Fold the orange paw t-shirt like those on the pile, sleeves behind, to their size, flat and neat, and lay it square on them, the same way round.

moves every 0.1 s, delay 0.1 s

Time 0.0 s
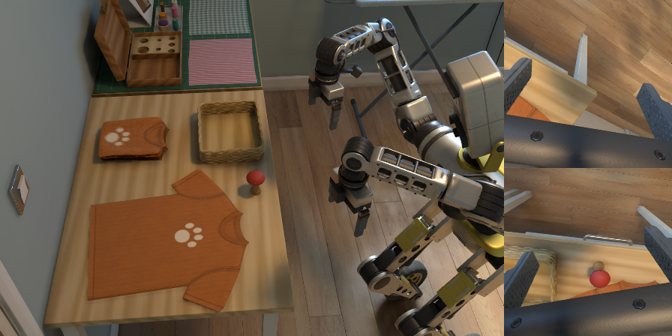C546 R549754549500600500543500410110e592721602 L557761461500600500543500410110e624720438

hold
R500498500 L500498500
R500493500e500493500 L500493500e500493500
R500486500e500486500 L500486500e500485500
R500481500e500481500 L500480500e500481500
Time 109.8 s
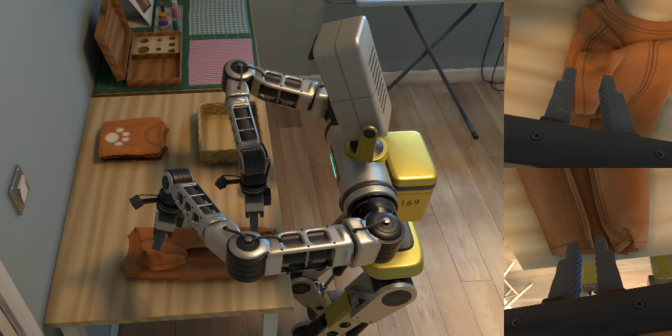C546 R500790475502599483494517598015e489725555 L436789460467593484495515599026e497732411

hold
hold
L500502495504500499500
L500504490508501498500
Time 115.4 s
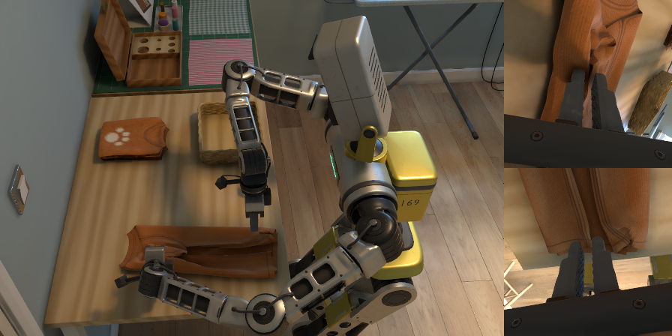C546 R501790475502599483494517598010e488725555 L435808462487564576498424565009e508764394

hold
L500501498
hold
hold
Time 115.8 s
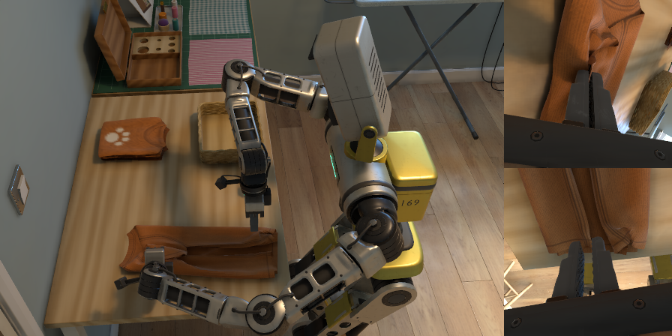C546 R501790475502599483494517598010e488725555 L435808461487564576498424565002e509764394

hold
L500498501498500501500
L501495502495499502500
L501493503493499502500
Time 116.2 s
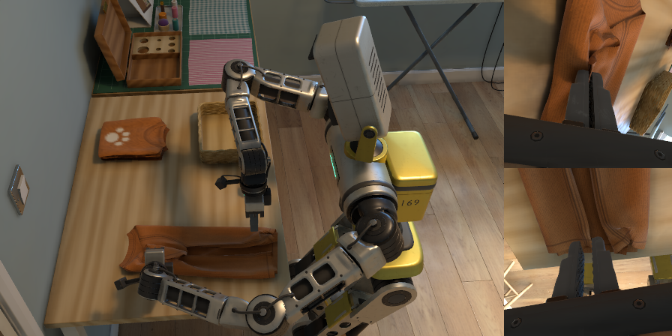C546 R501790475502599483494517598010e488725555 L435808461487565575499424565002e509763394

L501493504491499502500
L500492504490499503500
L501492504489499503500
L501493505488499503500
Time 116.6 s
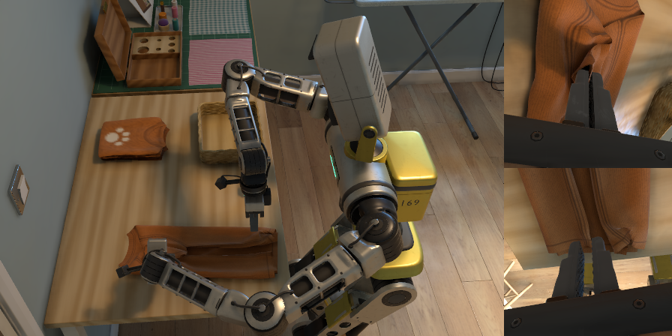C546 R501790475502599483494517598010e488725555 L435805463483574566500433575002e507758392

L501494507487499504500
L501495507487499504500
L501495507487499503500
L501496508487500503500
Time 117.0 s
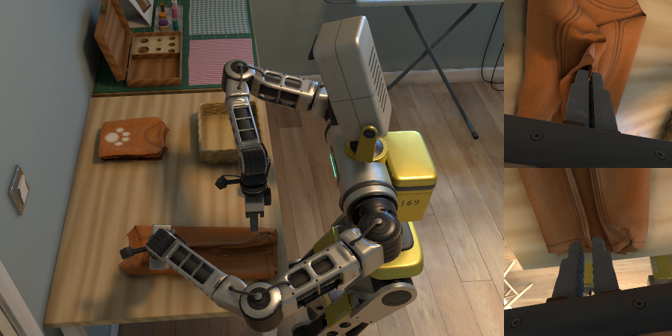C546 R501790475502599483494517598010e488725555 L435802465478584550502449586002e505751394

L501496508489500503500
L501497507491499502500
L501499505492499502500
hold
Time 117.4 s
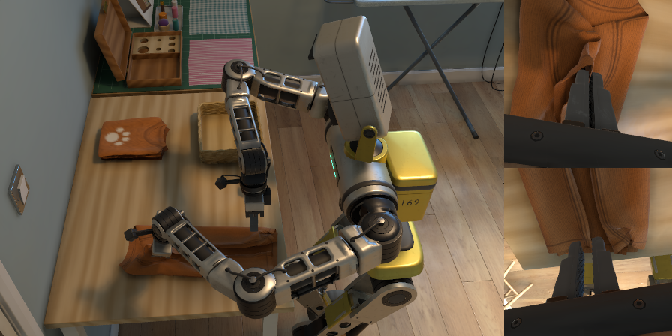C546 R501790475502599483494517598010e488725555 L436800469474590535503464593002e501746399

hold
hold
hold
hold
R501500503500500500503 L500500503496500501500
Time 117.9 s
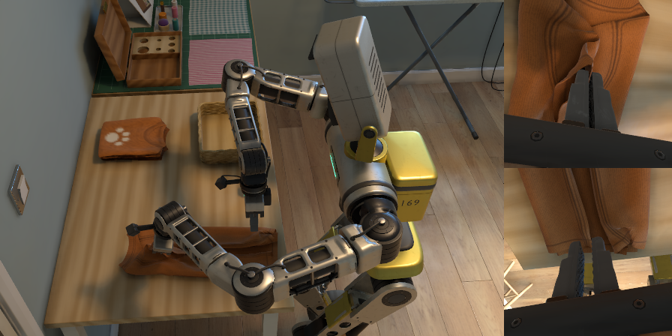C546 R501790475502599483494517598010e488725555 L436800469473591532503468595002e501745400

R502501506500500500506 L500500506493500502500
R503502510501500500500 L501500508492501503500
R505502513 L501502509490501503500
R506503517502500499500 L501502510489500504500
